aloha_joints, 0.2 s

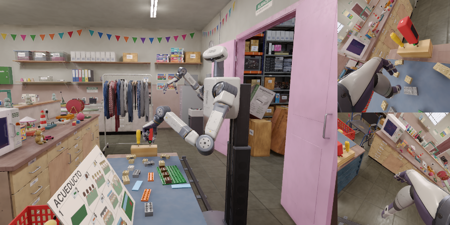R joints -44 73 89 122 92 -98 15, 339 -477 452, 0 0 -100, 100 0 0, 96, tips 15 -12 123, 21 106 124, 4 106 125, -13 107 122, -28 104 102. L joints 25 23 -28 115 34 -84 -4, 520 105 170, 9 5 -99, -74 68 -3, 38, tips 15 -20 124, 24 -74 125, 6 -73 125, -10 -41 66, -21 -39 60. Torso joints 800. Base. Camera 491 1399 522, -7 -99 -13, -100 7 0
[0.436, 0.404, -0.481, 2.011, 0.593, -1.465, -0.071, 0.40, 0.015, -0.020, 0.124, 0.024, -0.074, 0.125, 0.006, -0.073, 0.125, -0.010, -0.041, 0.066, -0.021, -0.039, 0.060, -0.768, 1.274, 1.560, 2.131, 1.606, -1.712, 0.266, 1.00, 0.015, -0.012, 0.123, 0.021, 0.106, 0.124, 0.004, 0.106, 0.125, -0.013, 0.107, 0.122, -0.028, 0.104, 0.102, 0.800, 0.000, 0.000, 0.000]

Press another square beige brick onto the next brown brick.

[0.333, 0.299, -0.360, 2.037, 0.383, -1.529, 0.046, 0.40, 0.015, -0.020, 0.124, 0.024, -0.074, 0.125, 0.006, -0.074, 0.125, -0.010, -0.041, 0.066, -0.021, -0.039, 0.059, -0.769, 1.273, 1.559, 2.132, 1.605, -1.711, 0.266, 1.00, 0.015, -0.012, 0.123, 0.021, 0.106, 0.124, 0.004, 0.106, 0.125, -0.013, 0.107, 0.122, -0.028, 0.104, 0.102, 0.800, 0.000, 0.000, 0.000]
